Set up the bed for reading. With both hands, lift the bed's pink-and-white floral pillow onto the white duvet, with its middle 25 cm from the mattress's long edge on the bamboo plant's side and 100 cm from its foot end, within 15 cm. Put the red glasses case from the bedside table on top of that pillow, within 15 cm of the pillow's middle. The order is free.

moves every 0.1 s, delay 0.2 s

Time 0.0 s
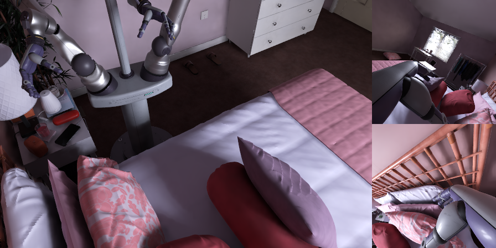C550 R371664443568542440426541446106t516488636i528615637m506616638r482616634 L467654503493541409402514514105t517512636i528385637m505384638r482384634

hold
R500502499499498504500t500506501i499494501m500494500r501494500 L500501497500501498500
R501506497499494509500t500511501i499489501m500489500r501489500 L499503493501503494500
R501510495498490514500t500509502i500494501m500496500r501493500 L498505489501504490500
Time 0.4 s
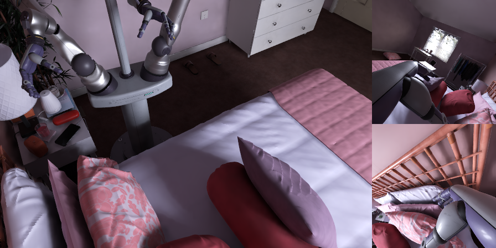C550 R371664443568542440426541446106t516488636i528614637m505616638r482616634 L467654503493541409402515514105t517512636i528385637m506384638r482384634

R500511494498487517500t500502500i500500499m500499500r500499500 L498506486502505488500
R500512494497486519500t500501500i500498500m500497500r500498500 L497506485502506487500
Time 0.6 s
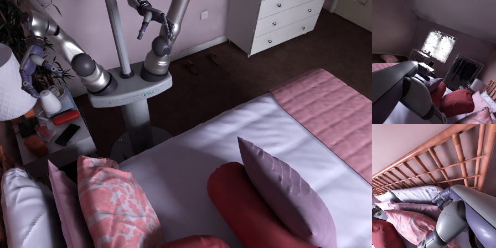C550 R371666442567547443427534441095t517496637i528606639m505608638r483608634 L467654501493542409403520517105t517512636i528385637m506384638r482384634

R501513494497485520500t500509501i500495501 L497506485502507487500
R501513495497485519500t500500499i500498500m500498500r500498500 L497506485502507487500
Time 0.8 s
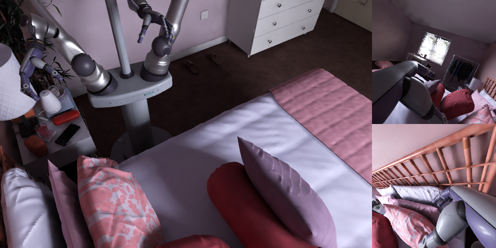C550 R371669441566555449429523433095t517497637i528607638m505609638r483608634 L467656498494544410407529521105t517512636i528385637m505384638r482384634

R502513495497485519500t500503500i500498500m500499500r500499500 L498507485503506487500
R502514494497485519500t500510500i500494500m500496500 L497507485503506487500
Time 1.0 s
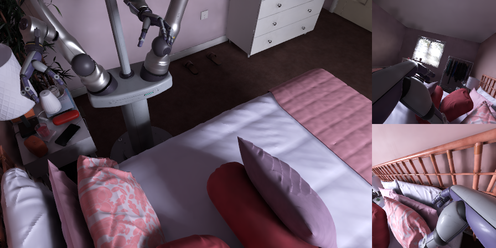C550 R371673440562564455435511425087t517501638i527604639m505605638r483606634 L466657494493546411411538526105t517512636i528385637m506384638r482384634

R502514494497484518500t500501500i500501500m500499500 L497507485503506487500
R501514495497483518500t500495499i500502499 L497506485503506487500
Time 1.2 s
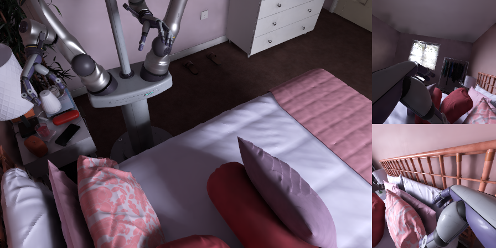C550 R372676439558572461444500417087t517501637i527603639m506605638r483605634 L465659491494549413417545531105t517512636i528385637m506384638r482384634

R501513495497484518500 L497506486502506487500
R502513494496483517500 L497506485502506487500
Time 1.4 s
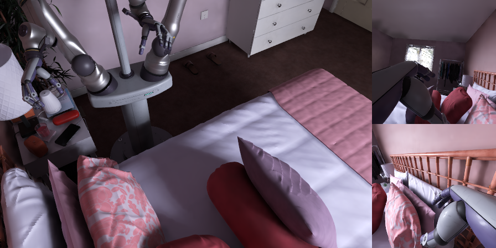C550 R372679438552578466455491411081t517505638i527602639m505603638r483605634 L465661488495551414423553536105t517512636i528385637m505384638r482384634

R502514494496483517500 L497507485503506487500
R502514495496483517500 L497507485504506487500
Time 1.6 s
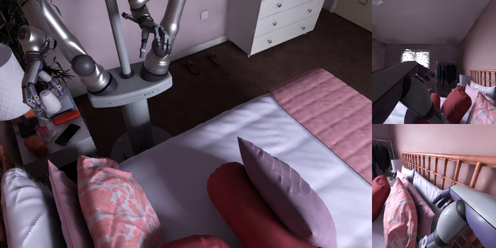C550 R372682437545584470468484407088t516499637i527604638m505604638r483605634 L464662485496553415431560540105t517512636i528385637m505384638r482384634

R502514495496482516500 L497506485503505487500
R502514495496482516500 L497506484503505487500
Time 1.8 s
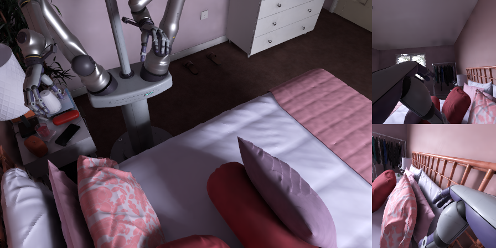C550 R372686436537589473483478404089t516499637i527604638m506604638r483605634 L463664481498556417439565545105t517512636i528385637m505384638r482384634

R502515495495482516500 L497507484503506487500
R502515496495482515500 L497507484503506487500
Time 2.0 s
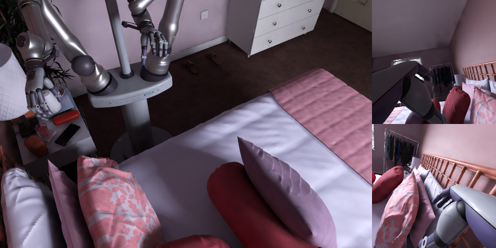C550 R372689435530592475500474404089t516499637i527604638m506604638r483605634 L463665478501558418447570549105t517512636i528385637m505384638r482384634

R502516496495481514500 L496507485504506487500
R502516496495481514500 L495507484504507486500
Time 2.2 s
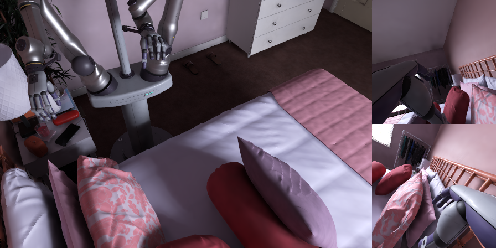C550 R372692434522594475516471406089t516499637i527604638m505604638r483605634 L462667474503560420457573553105t517512636i528385637m505384638r482384634

R502517496494481514500 L495508483503507486500
R502517496494481514500 L494509483503507486500
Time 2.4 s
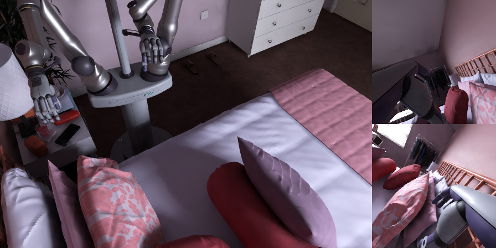C550 R372696433515595474533470411089t516499637i527604638m506604638r483605634 L462668471505562422467575557105t517512636i528385637m505384638r482384634

R503518496494480513500 L493509483504507486500
R503519496493480513500 L492510482504507486500
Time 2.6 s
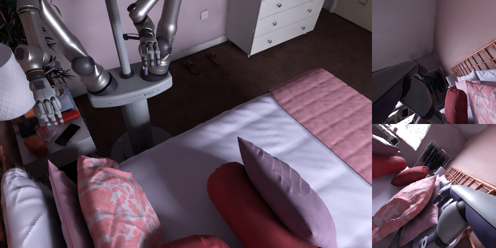C550 R373699432509595471549471418089t516499637i527604638m506604638r483605634 L460670467508563423478577561105t517512636i528385637m505384638r482384634

R503520497493480512500 L490511481504507486500
R503521498493479511500 L487512480504508486500
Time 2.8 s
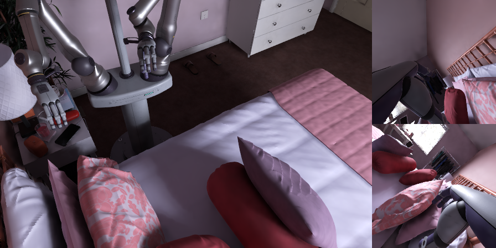C550 R373703431504595468564472428089t516499637i527604638m505604638r483605634 L459673463511565424490576564105t517512636i528385637m505384638r482384634

R503522498493479511500 L485513479504509485500
R504524498492479510500 L482516478504510485500
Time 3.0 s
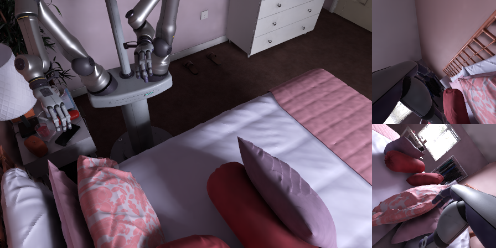C550 R374707430501593463576475440089t516499637i527604638m505604638r483605634 L457675459514566426502575567105t517512636i528385637m505384638r482384634

R505524499492479509500 L480518477504511485500
R505526499492478508500 L475520475504512484500
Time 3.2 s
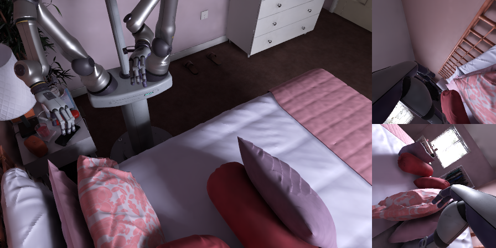C550 R374712430500591458587479455089t516499637i527604638m506604638r483605634 L453678454516567427515571568105t517512636i528385637m505384638r482384634

R506528499492478507500 L471522474504512484500
R506531500492478506500 L467525473504513484500
